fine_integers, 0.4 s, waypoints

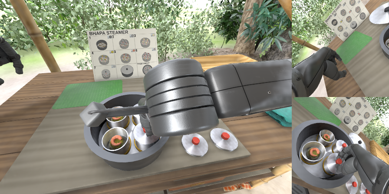R 390 19 103, 0 0 -100, 98 22 0, 12, tips 15 33 124, 24 62 126, 5 59 125, -10 43 56, -22 42 51. L 438 388 245, 0 0 -100, -100 0 0, 23, tips 15 -21 125, 15 -74 125, 6 -43 74, -10 -40 66, -21 -39 59. Base. Camera 190 8 383, 78 6 -63, 6 -100 -1
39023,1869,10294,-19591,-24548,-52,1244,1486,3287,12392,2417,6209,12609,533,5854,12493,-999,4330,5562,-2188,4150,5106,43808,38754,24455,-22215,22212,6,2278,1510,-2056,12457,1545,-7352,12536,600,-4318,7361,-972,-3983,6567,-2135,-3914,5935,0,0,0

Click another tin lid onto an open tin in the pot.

38927,1824,9843,-19585,-24557,-15,58,1776,5425,11626,2121,4719,12113,533,4956,11993,-1040,4293,5575,-2122,4076,5125,43822,38733,24417,-22216,22213,14,2295,1499,-2077,12455,1539,-7321,12537,598,-4330,7293,-978,-3983,6547,-2069,-3925,5871,1,-5,-3
